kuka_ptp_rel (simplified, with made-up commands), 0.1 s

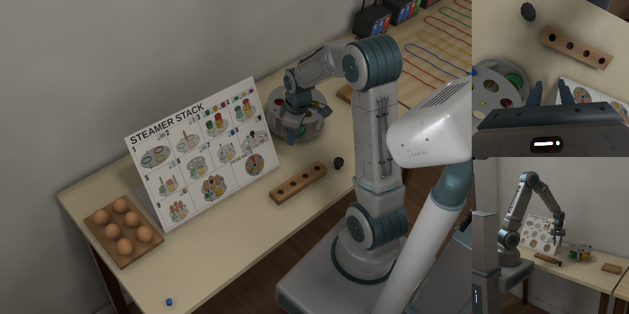R joints 21 17 -2 122 0 40 -43, 434 -162 115, 0 -1 -100, -34 94 -2, 33. Torso joints 535. Base. Camera -161 700 1187, 46 -48 -75, -72 -70 0

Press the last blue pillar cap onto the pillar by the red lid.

PTP_REL {A1 -2.68, A2 -1.04, A3 0.77, A4 1.97, A5 -0.39, A6 -0.90, A7 3.74}
GRIP(33.5)
